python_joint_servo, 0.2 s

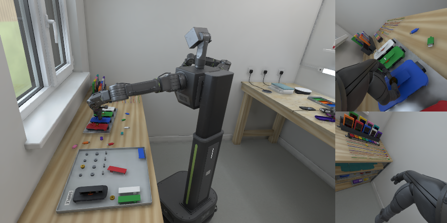R joints 101 72 -90 126 69 -75 56, 481 -266 1083, 0 -1 -100, 100 0 0, 81, tips 13 -11 103, 20 90 104, 5 89 105, -8 34 55, -18 33 50. L joints 66 73 -93 70 128 -38 -59, 512 478 843, 0 0 -100, -84 54 1, 7, tips 17 -25 91, 15 -52 93, 6 -38 53, -8 -35 47, -18 -35 43. Torso joints 739. Base. Camera -749 980 1525, 67 -62 -42, -65 -76 8
right.servo_j([1.770, 1.265, -1.577, 2.195, 1.198, -1.307, 0.974])
right.gripper.move(0.081)
right.move_thumb(0.013, -0.011, 0.103)
right.move_index(0.020, 0.090, 0.104)
right.move_middle(0.005, 0.089, 0.105)
right.move_ring(-0.008, 0.034, 0.055)
right.move_little(-0.018, 0.033, 0.050)
left.servo_j([1.156, 1.274, -1.625, 1.221, 2.226, -0.655, -1.033])
left.gripper.move(0.007)
left.move_thumb(0.017, -0.025, 0.091)
left.move_index(0.015, -0.052, 0.093)
left.move_middle(0.006, -0.038, 0.053)
left.move_ring(-0.008, -0.035, 0.047)
left.move_little(-0.018, -0.035, 0.043)
torso.move(0.739)
base.move(0.000, 0.000, 0.000)

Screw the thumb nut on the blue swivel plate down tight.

right.gripper.move(0.080)
left.servo_j([1.123, 1.230, -1.569, 1.119, 2.303, -0.792, -1.251])
left.gripper.move(0.000)
left.move_thumb(0.018, -0.048, 0.076)
left.move_index(0.020, -0.029, 0.075)
left.move_middle(0.006, -0.038, 0.052)
left.move_ring(-0.008, -0.034, 0.048)
